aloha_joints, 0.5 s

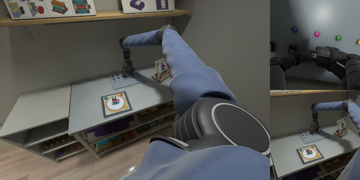R joints 98 47 -123 60 -69 18 28, 891 -634 831, -1 0 -100, 23 97 0, 10, tips 0 -19 159, 15 13 161, -15 13 161. Torso joints 679. Camera 121 -63 1499, 54 -48 -69, -66 -75 0
[1.716, 0.822, -2.139, 1.050, -1.213, 0.308, 0.483, 0.07, 0.000, -0.019, 0.159, 0.015, 0.013, 0.161, -0.015, 0.013, 0.161, 0.679]

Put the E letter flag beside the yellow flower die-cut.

[1.775, 0.943, -2.068, 1.397, -1.266, 0.170, 0.709, 0.00, 0.000, -0.016, 0.157, 0.015, 0.010, 0.159, -0.015, 0.011, 0.159, 0.679]
